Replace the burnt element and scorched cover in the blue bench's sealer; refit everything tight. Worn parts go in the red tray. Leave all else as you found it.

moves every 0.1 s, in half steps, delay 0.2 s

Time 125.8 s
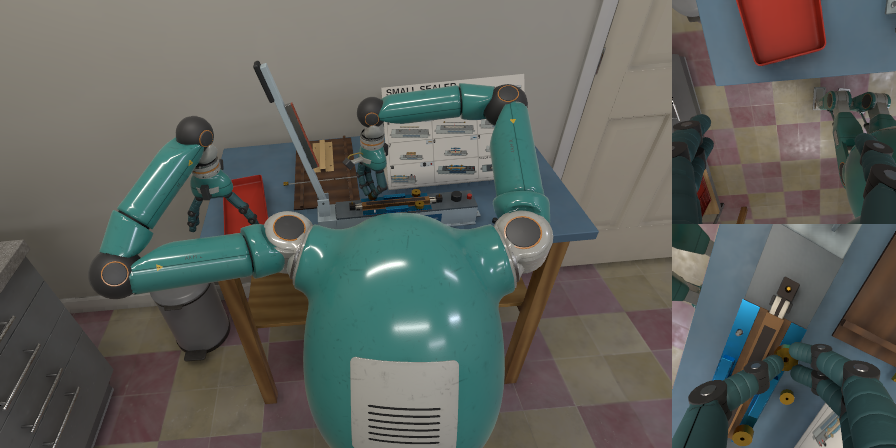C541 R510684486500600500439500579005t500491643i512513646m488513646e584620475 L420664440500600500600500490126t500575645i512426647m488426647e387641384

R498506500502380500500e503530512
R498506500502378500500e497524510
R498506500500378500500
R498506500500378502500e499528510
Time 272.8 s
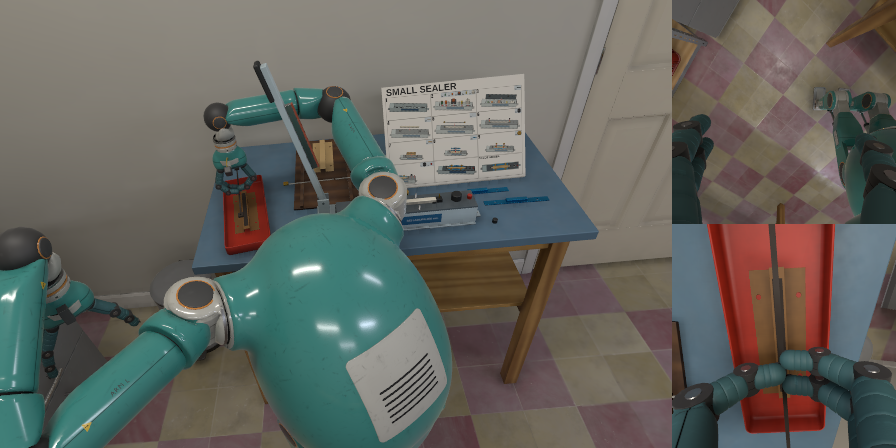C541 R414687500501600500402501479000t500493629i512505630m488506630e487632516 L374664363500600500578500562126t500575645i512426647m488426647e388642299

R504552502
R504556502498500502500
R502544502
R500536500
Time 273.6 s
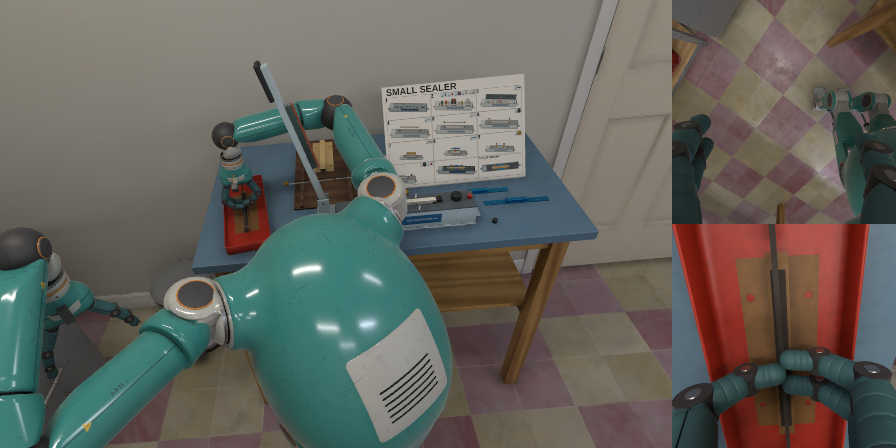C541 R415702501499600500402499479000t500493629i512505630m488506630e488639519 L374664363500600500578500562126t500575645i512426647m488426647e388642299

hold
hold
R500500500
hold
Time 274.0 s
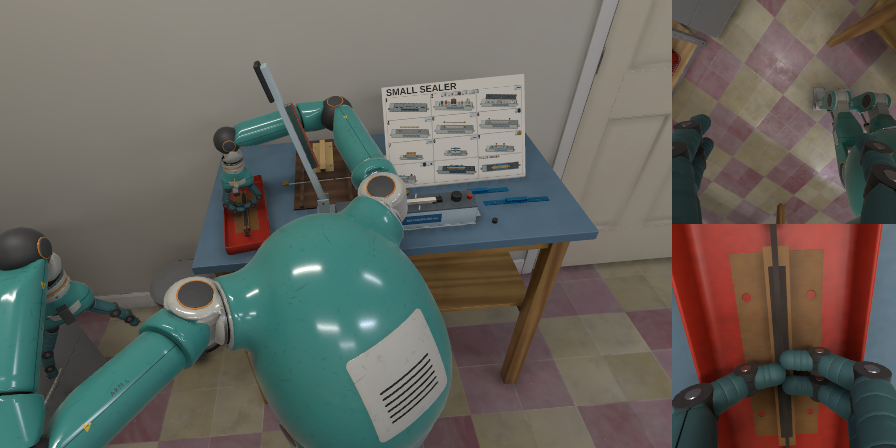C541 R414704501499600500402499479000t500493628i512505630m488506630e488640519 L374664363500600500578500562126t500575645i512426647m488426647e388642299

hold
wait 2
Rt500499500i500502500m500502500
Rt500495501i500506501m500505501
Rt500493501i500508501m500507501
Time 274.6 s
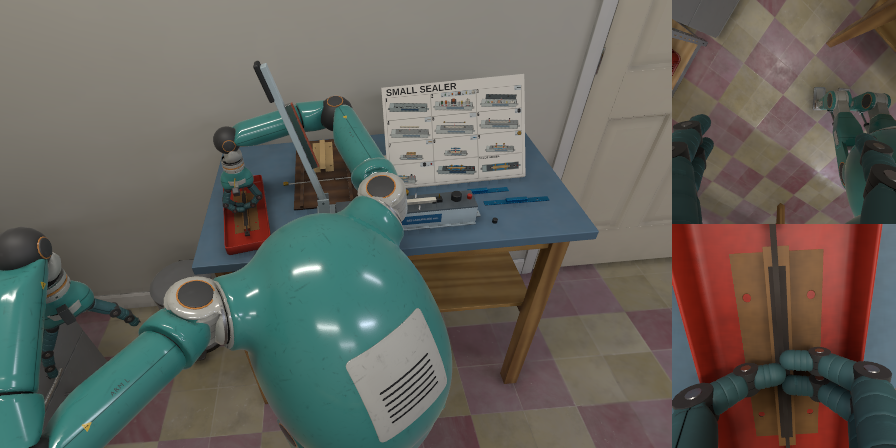C541 R414704501499600500402499479000t500493629i512505630m488506630e488640519 L374664363500600500578500562126t500575645i512426647m488426647e389642299

Ri500507501m500507501
Rt500495501m500506501
hold
Rt500497501
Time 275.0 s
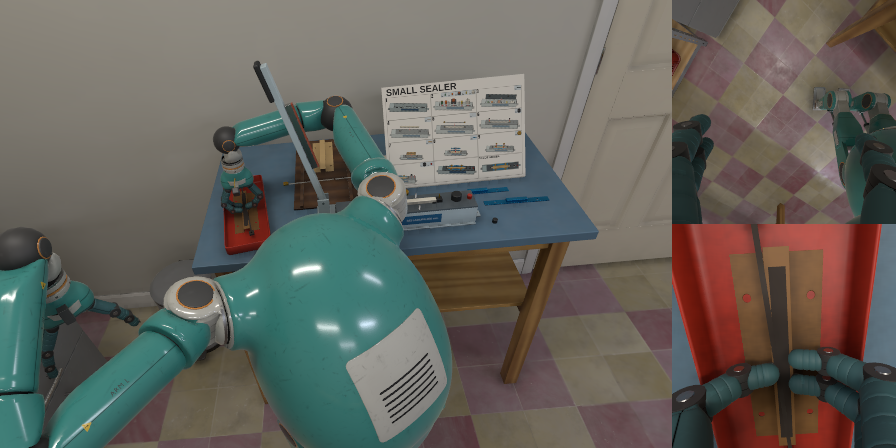C541 R414704501499600500402499479008t500487629i512512630m488512630e488640519 L374664363500600500578500562126t500575645i512426647m488426647e389642299

R500494500m500500501
R500476500m500499500
R502458502500502500500t500500501
R506452504500506500500t500501500
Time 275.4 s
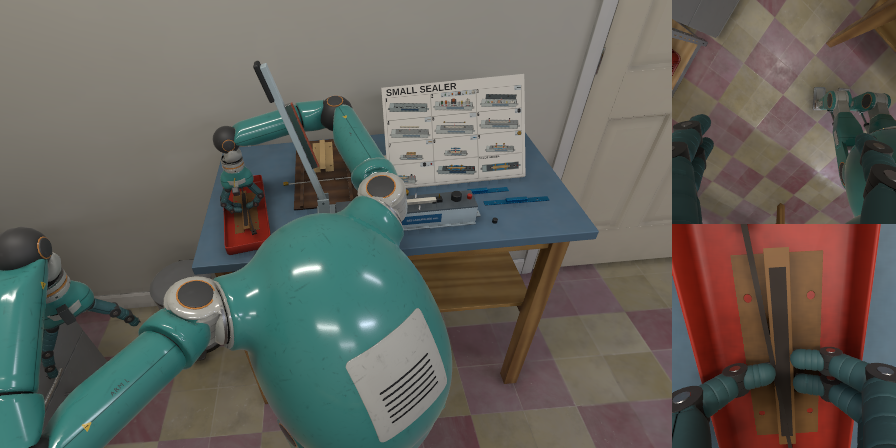C541 R415703501500600500402500479013t500484630i512513631m488515631e488640519 L374664363500600500578500562126t500575645i512426647m488426647e388642299

R521458513500522498500t500502499i500499499m500499499
R546470531500550498500t500504498i500498499m500497499
R571482547500578498500t500501500i500499500m500499500e577480513
R586494558500596498500t500502499i500498499m500498499e593482512
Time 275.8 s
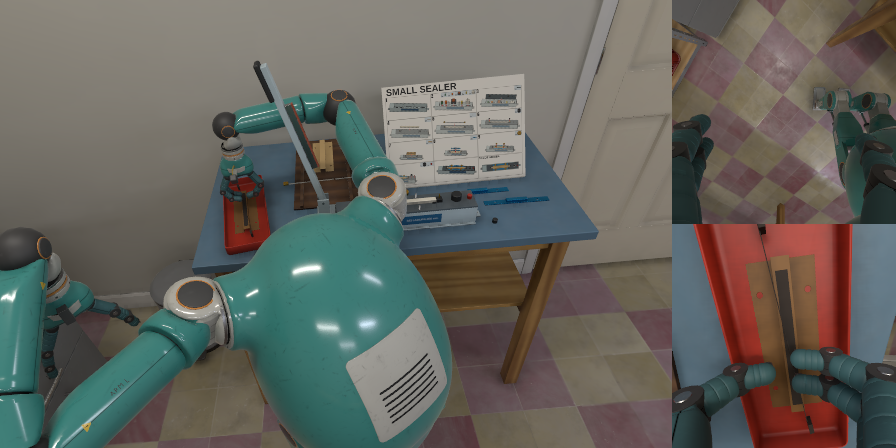C541 R418694503500600500400500491011t500485630i512513630m488514631e490636519 L374664363500600500578500562126t500575645i512426647m488426647e388642299

R593498564500604500500t500500501i500500501m500500501e599488507
R596502564498606500500e602496503
R596502564498606498500e598500497
R592502562498604498500e590502492
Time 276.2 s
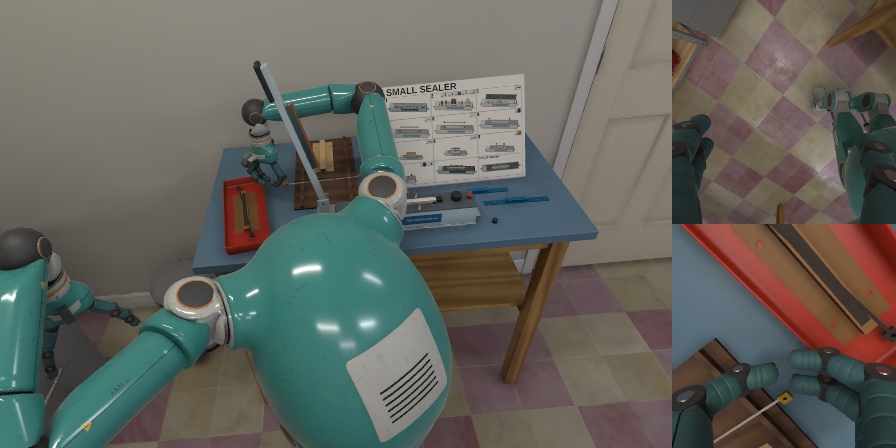C541 R437692516499600500420499559008t500487629i512512630m488512631e509633521 L374664363500600500578500562126t500575645i512426647m488426647e389642299

R584502556500594498500e577498487
R565502546500574498500
R542502529500548498500
R519502513500522498500
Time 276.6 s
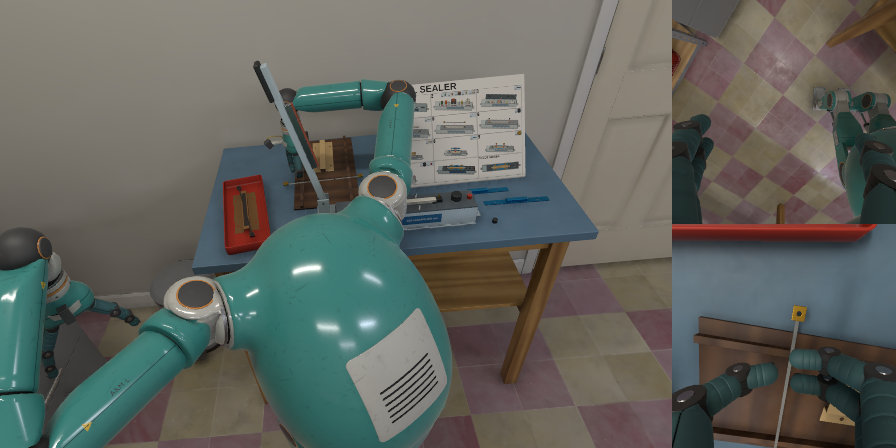C541 R456692528500600500480500598008t500487630i512512631m488512631e529632519 L374664363500600500578500562126t500575645i512426647m488426647e389642299

R504500502
R500500500500500500500
hold
R508502499
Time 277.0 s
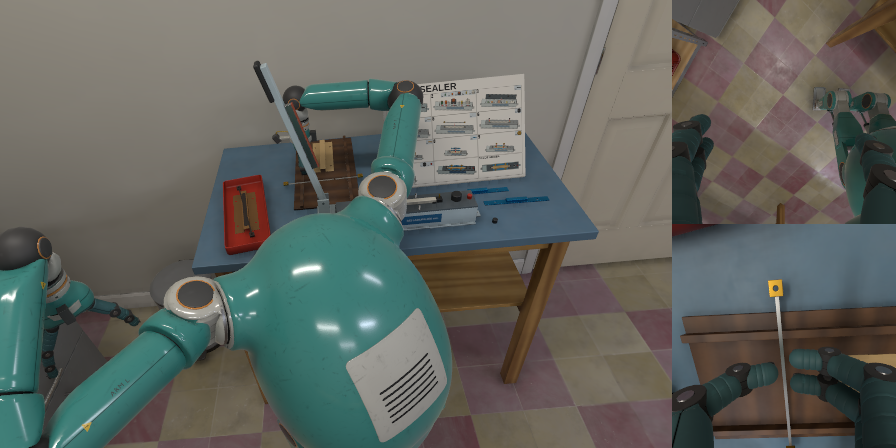C541 R460693531500600500495500600008t500487630i512512631m488512631e534633518 L374664363500600500578500562126t500575645i512426647m488426647e388642299

R526508500500498500500
R542516501
R548522503500496500500
R546526503
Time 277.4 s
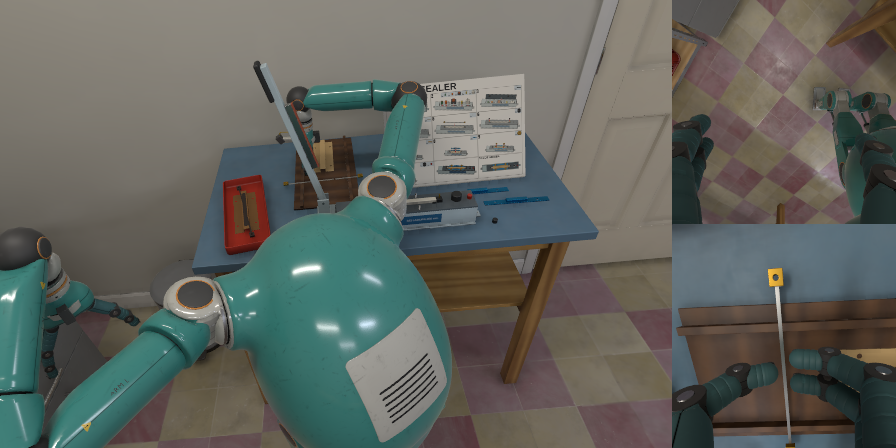C541 R464694531500600500494500600008t500487630i512512631m488512631e537633517 L374664363500600500578500562126t500575645i512426647m488426647e388642299

R538532501
R528534500500498500500
R514528501
R502520502
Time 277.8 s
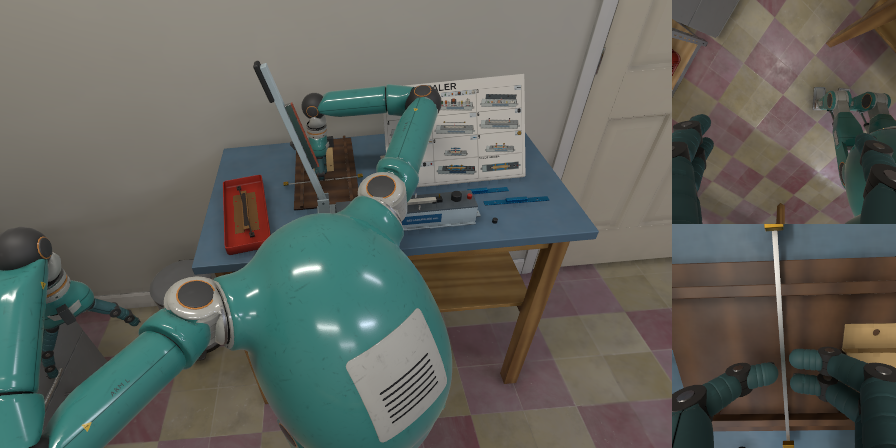C541 R472699531500600500493500600008t500487630i512512631m488512631e545635514 L374664363500600500578500562126t500575645i512426647m488426647e388642299

R500516500
R500512500
R500506500
hold
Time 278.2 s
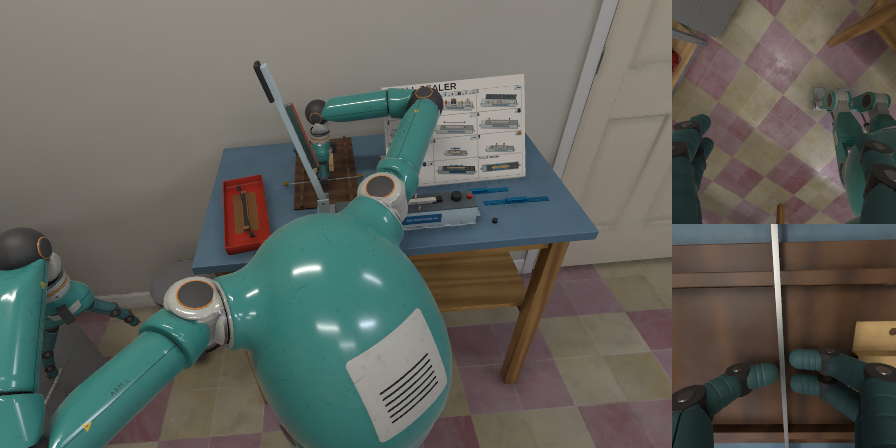C541 R474704531500600500492500600008t500487630i512512631m488512631e547637514 L374664363500600500578500562126t500575645i512426647m488426647e388642299

Rt500503500i500497500m500497500
Rt500505500i500494500m500494500
Rt500505500
Rt500504499i500494499m500494499
Rt500500499i500499499m500499499
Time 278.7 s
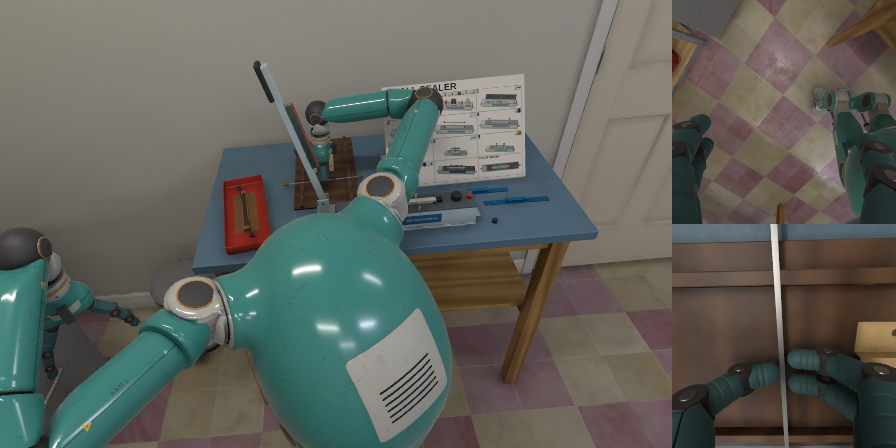C541 R474705531500600500492500600004t500489630i512510631m488510631e547637514 L374664363500600500578500562126t500575645i512426647m488426647e388642299

Rt500502497i500498497m500497497
Rt500505496i500496497m500496497
Ri500497498
Rt500502500i500499500m500499500
Rt500500501m500499500
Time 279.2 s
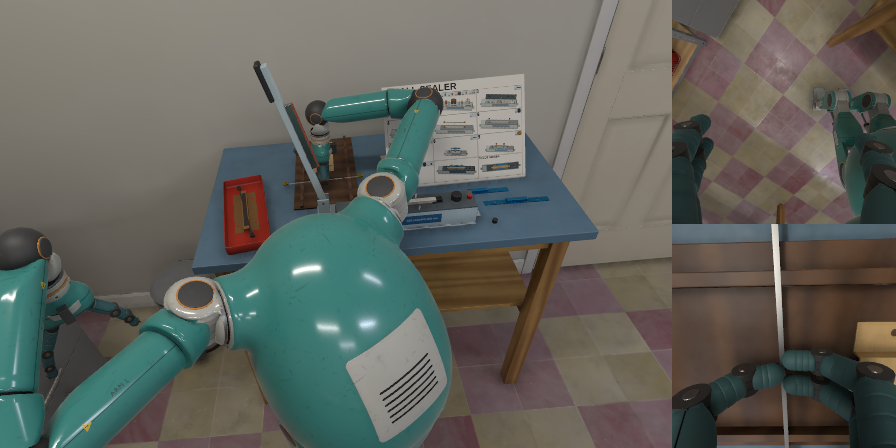C541 R474705531500600500492500600000t500492628i512506629m488506630e547637514 L374664363500600500578500562126t500575645i512426647m488426647e388642299

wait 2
R500494500
R500484498
R496468494t500501500i500498500m500498500
R487456487500496500500
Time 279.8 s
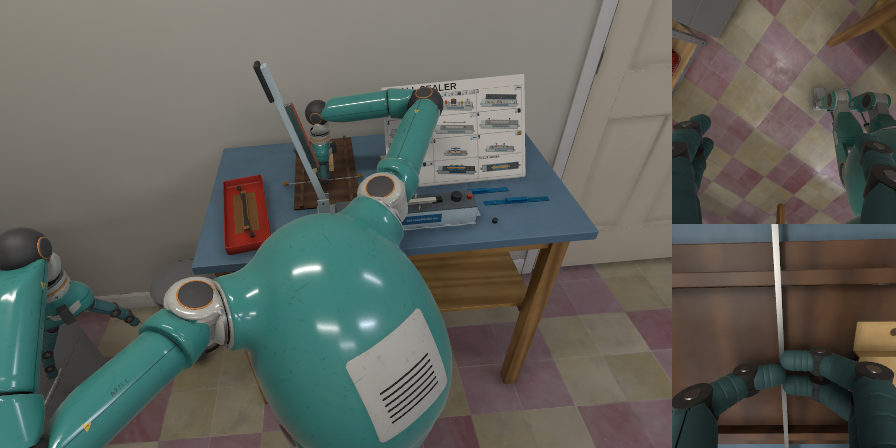C541 R474704531500600500492500600000t500492628i512506629m488506630e547637514 L374664363500600500578500562126t500575645i512426647m488426647e388642299

R462448465500488500500t500502499
R436444440500480500500m500498499e447474514
R421446425500474500500i500498499e429472517
R416452419500472500500e417472516
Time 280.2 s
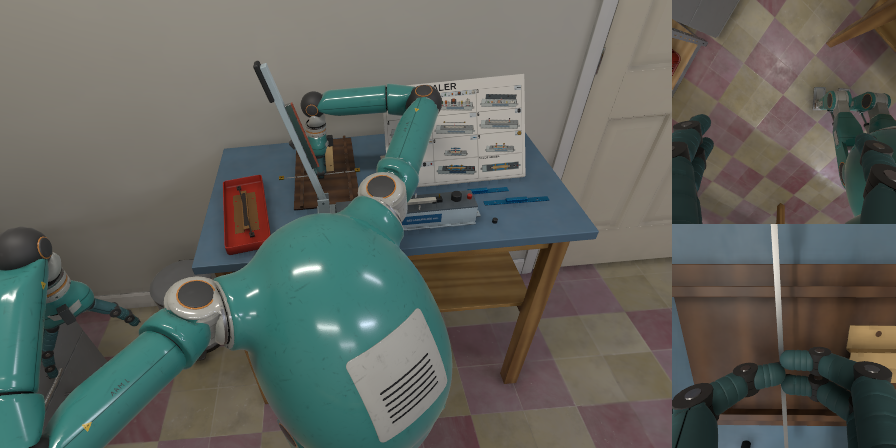C541 R470695528500600500488500599000t500492629i512505630m488505630e544635515 L374664363500600500578500562126t500575645i512426647m488426647e388642299

R414458420498472500500e411474512
R419458423498474500500e410474506
R434466436500478500500e422476499
R451474451500484500500
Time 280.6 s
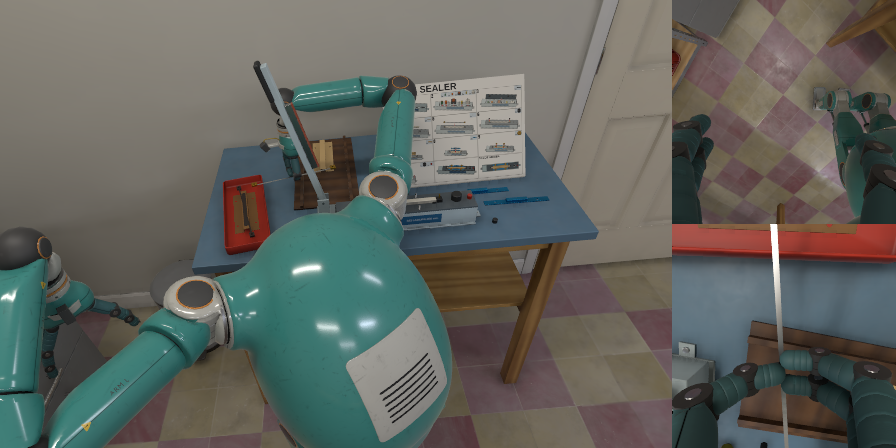C541 R452685511500600500468500595000t500492629i512505630m488505630e527628518 L374664363500600500578500562126t500575645i512426647m488426647e388642299

R474488474
R491496493498498502500
hold
hold
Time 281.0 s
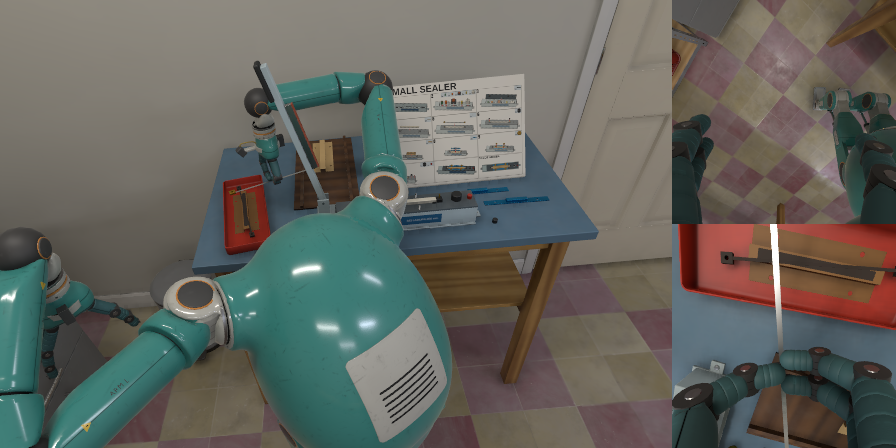C541 R441679500501600500457500590000t500492629i512505630m488505630e514625518 L374664363500600500578500562126t500575645i512426647m488426647e388642299

hold
B499498494
B498495484
B496492472
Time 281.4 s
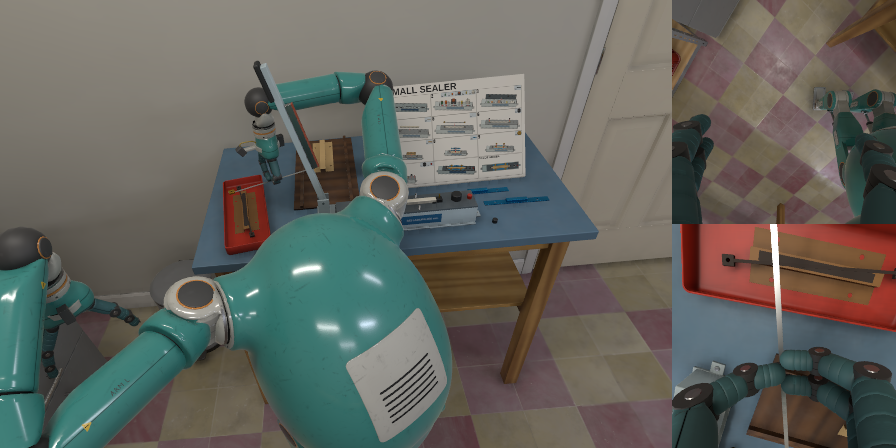C541 R441679500500600499457500590000t500492629i512505630m488505630e514625518 L374664363500600500578500562126t500575645i512426647m488426647e388642299

B495489461
B494486451
B492483443
B491481436
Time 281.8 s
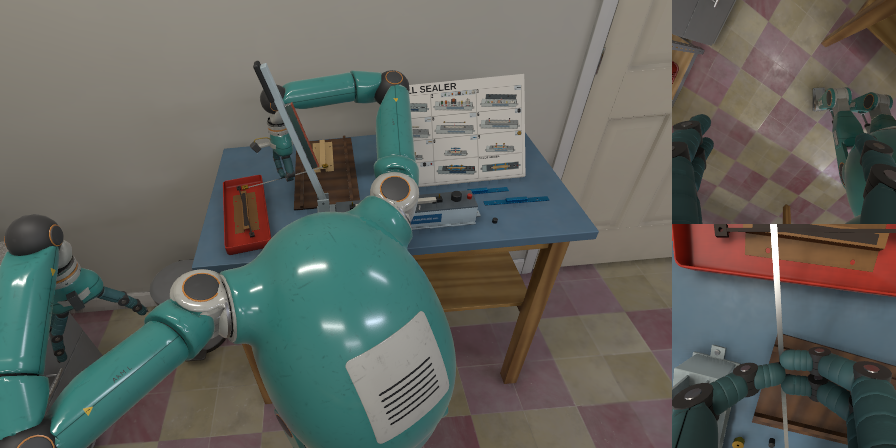C541 R453679504500600500464500593000t500492629i512505630m488505630e528625516 L375664372500600500583500556126t500575645i512426647m488426647e385642307

B490479429
B489478425
B489478422
B489478422
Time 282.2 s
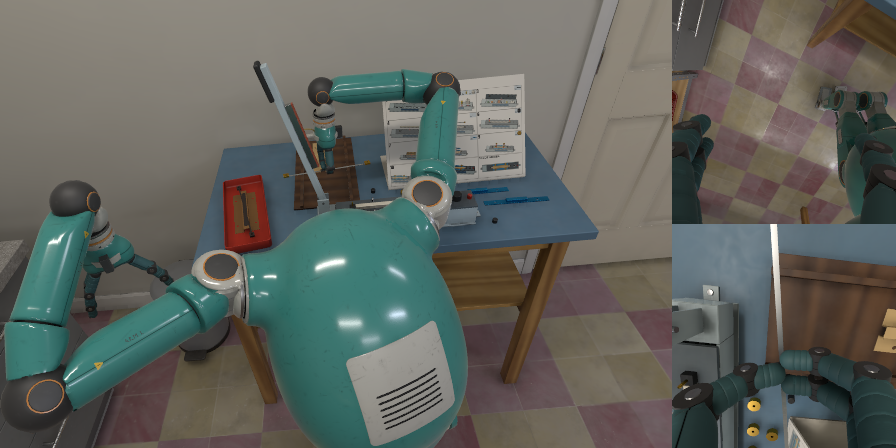C541 R484679509499600500483500598000t500492629i512505630m488505630e560625506 L383664394500600500592500539126t500575645i512426647m488426647e380642329

B489478424
B489479426
R500500500500500498500 B490480430
B491482437
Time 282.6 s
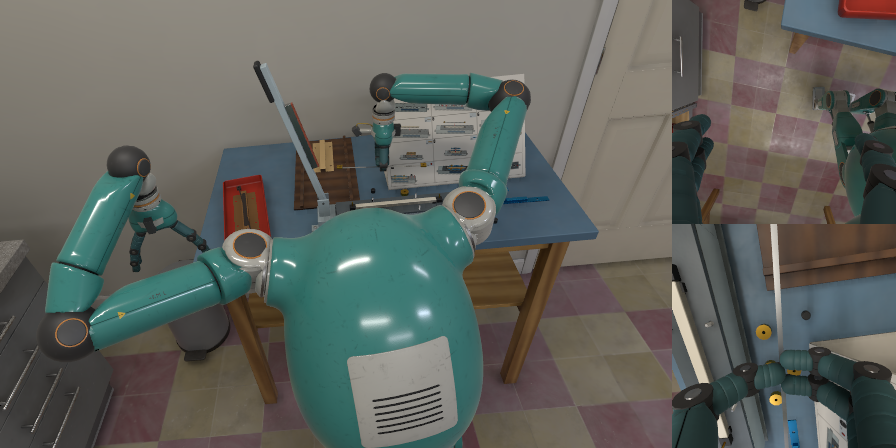C541 R518679508499600500503500600000t500492629i512505630m488505630e596625487 L395664416500600500598500519126t500575645i512426647m488426647e379642356

B492484445
B494486453
B495489463
R500500500 B497493475
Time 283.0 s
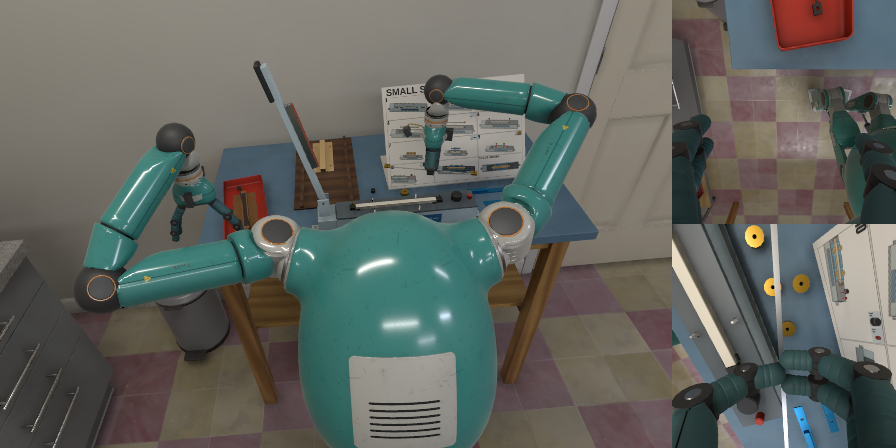C541 R554679498500600500525500597000t500492629i512505630m488505630e621625464 L414664436500600500600500497126t500575645i512426647m488426647e384642378

B498496486
hold
hold
hold
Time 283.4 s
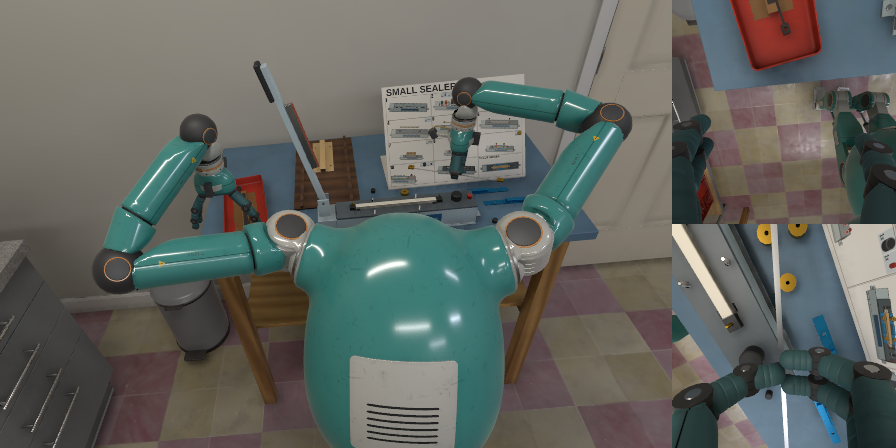C541 R566679493500600500533500594000t500492629i512505630m488505630e631625453 L422664442500600500599500488126t500575645i512426647m488426647e387642387

hold
hold
R471500492500492500500
R439500482500484498500
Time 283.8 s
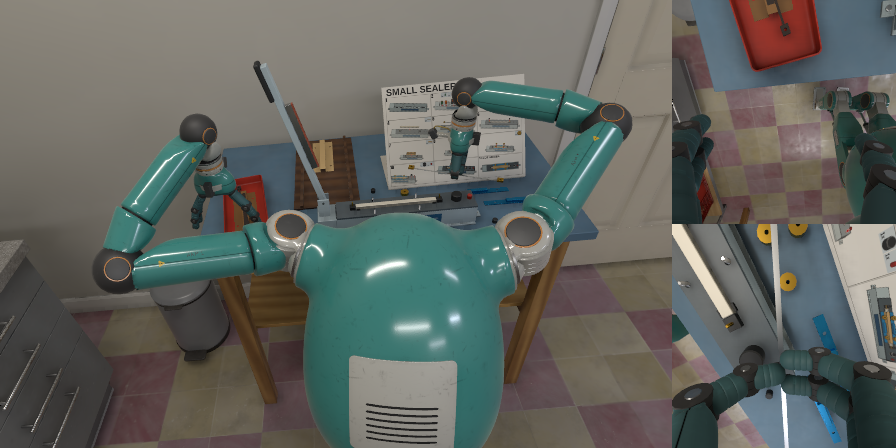C541 R566679493500600500533500594000t500492629i512505630m488505630e630625453 L421664442500600500599500488126t500575645i512426647m488426647e387642387

R412498474502476498500
R396498467502472498500
R387498465500470498500e413478546
R387502465500470498500
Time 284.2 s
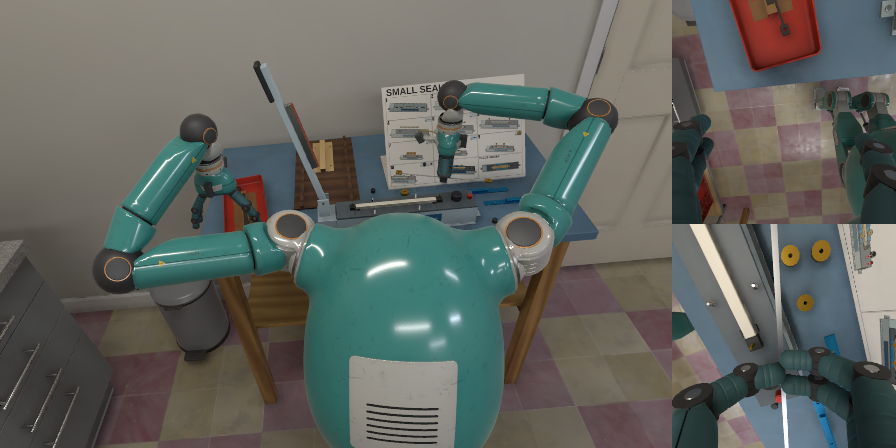C541 R555679489501600500523500597000t500492629i512505630m488505630e623623459 L421664442500600500599500489126t500575645i512426647m488426647e387642387

R402512471500474498500
R422522477500478500500
R457528487500488500500
R484528495500496500500
